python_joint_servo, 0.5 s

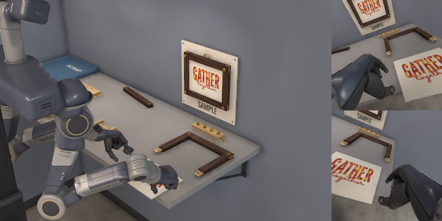R joints 19 -14 29 124 45 -83 -27, 338 -305 971, 15 29 -95, 98 -14 12, 24, tips 15 19 125, 15 74 126, 6 43 74, -10 41 66, -21 39 60. L joints -36 -5 -19 117 -32 -73 65, 357 -48 979, 19 -34 -92, -98 -12 -16, 24, tips 15 -19 125, 15 -74 125, 6 -43 74, -10 -41 66, -21 -39 60. Torso joints 689. Base. Camera -545 -1316 1964, 59 66 -46, 73 -68 -3
right.servo_j([0.336, -0.247, 0.512, 2.160, 0.790, -1.445, -0.473])
right.gripper.move(0.024)
right.move_thumb(0.015, 0.019, 0.125)
right.move_index(0.015, 0.074, 0.126)
right.move_middle(0.006, 0.043, 0.074)
right.move_ring(-0.010, 0.041, 0.066)
right.move_little(-0.021, 0.039, 0.060)
left.servo_j([-0.634, -0.082, -0.329, 2.048, -0.566, -1.272, 1.142])
left.gripper.move(0.024)
left.move_thumb(0.015, -0.019, 0.125)
left.move_index(0.015, -0.074, 0.125)
left.move_middle(0.006, -0.043, 0.074)
left.move_ring(-0.010, -0.041, 0.066)
left.move_little(-0.021, -0.039, 0.060)
torso.move(0.689)
base.move(0.000, 0.000, 0.000)

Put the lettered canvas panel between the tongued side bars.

right.servo_j([0.335, -0.241, 0.514, 2.158, 0.788, -1.453, -0.472])
right.gripper.move(0.025)
right.move_index(0.015, 0.075, 0.126)
right.move_ring(-0.010, 0.040, 0.066)
left.servo_j([-0.657, -0.061, -0.363, 2.049, -0.572, -1.379, 1.154])
left.gripper.move(0.025)
left.move_thumb(0.015, -0.019, 0.124)
left.move_middle(0.006, -0.044, 0.074)
left.move_little(-0.021, -0.039, 0.059)
